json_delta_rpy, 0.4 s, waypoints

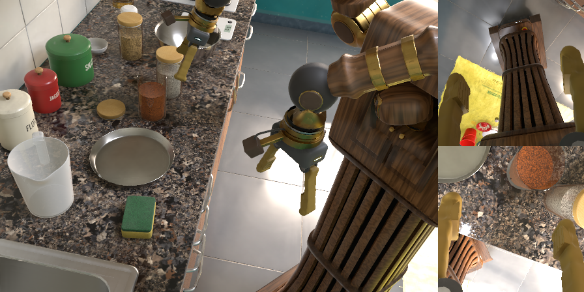R 351 -496 1118, 26 -23 -94, -55 -83 5, 100. L 430 -23 1155, 0 0 -100, 0 -100 0, 100. Camera 854 284 1699, -47 -56 -68, -81 57 9

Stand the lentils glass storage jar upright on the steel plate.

{"right": {"position": {"x": 24.5, "y": -48.8, "z": -42.1}, "rotation": {"roll": -2.9, "pitch": -9.8, "yaw": -15.9}}, "left": {"position": {"x": -0.2, "y": -0.3, "z": 0.0}, "rotation": {"roll": 0.0, "pitch": -0.1, "yaw": 0.0}}}
